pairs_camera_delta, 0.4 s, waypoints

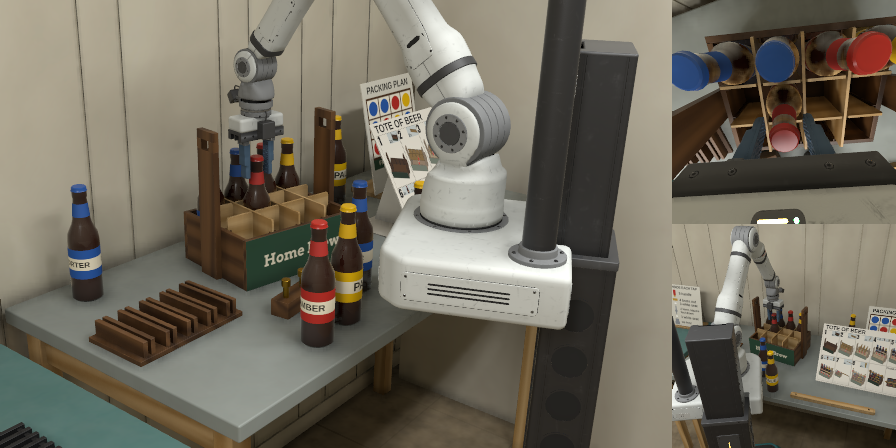R -168 -115 1772, -2 93 36, 74 -23 63, 46. Base. Camera 733, 2 -94 -35

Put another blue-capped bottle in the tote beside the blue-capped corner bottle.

position x=-12 y=-82 z=-39 rotation rx=+0.0 ry=+2.2 rz=+0.8 | base forward=+0 left=+0 turn_left=+0.0
